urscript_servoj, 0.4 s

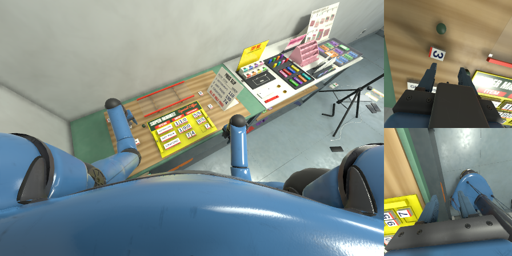R joints 0 -4 109 0 -106 -121, 410 -215 889, 0 0 -100, -86 -51 0, 47. L joints 28 18 81 0 -99 7, 496 433 884, 0 -1 -100, 57 -82 1, 54. Torso joints 762. Base. Camera 93 2 1667, 44 1 -90, 3 -100 0
servoj([-0.0007, -0.0644, 1.9092, 0.0008, -1.8417, -2.1059]) # right
rq_move(128) # right
servoj([0.4860, 0.3211, 1.4106, 0.0083, -1.7315, 0.1166]) # left
rq_move(109) # left
set_torso([0.762])
set_base([0.000, 0.000, 0.0000])

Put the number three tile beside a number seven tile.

servoj([0.5550, 0.3769, 1.3302, -0.0012, -1.7025, -0.1035]) # left
set_base([0.000, 0.000, -0.0004])
